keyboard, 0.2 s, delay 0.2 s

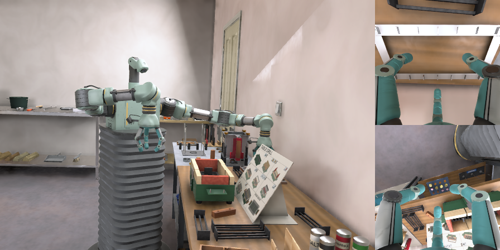R -160 276 1382, 0 100 0, 69 0 73, 58, tips 0 -37 147, 32 18 147, -32 19 147. L 465 429 1881, -1 100 0, -60 -1 80, 110, tips 0 63 147, 55 -32 147, -55 -31 147. Base. Camera 517, 1 12 99, 100 -4 0

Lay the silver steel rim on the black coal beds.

L> a3 f1 e13
